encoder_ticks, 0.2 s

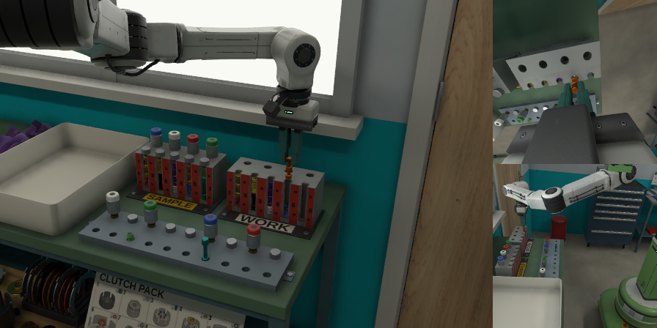R joints -27 69 88 75 -69 -86 -47, 855 -136 959, 0 0 -100, -1 -100 0, 13. Torso joints 549. Base. Camera -131 -412 1434, 84 32 -44, 36 -93 2
1737,2834,3050,2897,1260,1067,1514,13,549,0,0,2048

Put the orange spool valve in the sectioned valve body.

1738,2826,3053,2892,1266,1073,1516,10,548,0,0,2048
